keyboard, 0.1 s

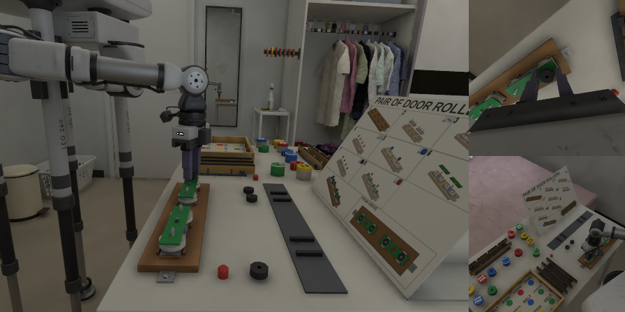R -98 216 659, 0 100 0, 31 0 95, 33. Base. Camera 274, 1 25 97, 100 -4 0

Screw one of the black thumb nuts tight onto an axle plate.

> q6 x33
